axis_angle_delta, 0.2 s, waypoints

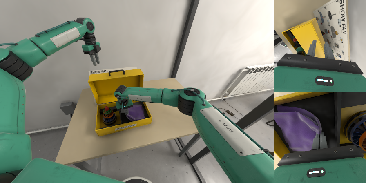R 550 184 57, 4 -8 -100, -45 89 -8, 2. L 685 417 378, 0 0 -100, 100 -8 0, 26. Base. Camera 140 20 632, 75 15 -64, 20 -98 0

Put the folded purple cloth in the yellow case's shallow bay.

right position: -0.4 0.1 0.3; rotation: 0.13 -0.99 0.07 0.4; gripper: 1.3
left position: 0.0 0.0 0.0
